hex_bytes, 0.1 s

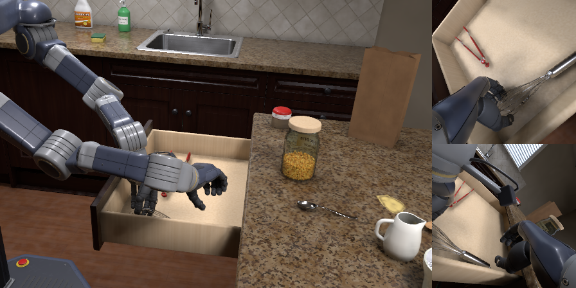R 8 587 907, 30 92 24, 33 -34 88, 32, tips 15 23 124, 21 70 126, 4 70 125, -13 71 122, -28 73 110. L -154 688 967, -9 92 -38, -26 -39 -88, 42, tips 15 -18 124, 21 -77 125, 4 -73 125, -13 -69 121, -27 -71 109. Camera 723, 3 44 90, 100 -6 0

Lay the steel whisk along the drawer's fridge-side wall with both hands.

800800800800800800A9980080080080080080080080080080080080080080080080982D80E7D280F7B7B77800800800800800800800800800800800800800800800
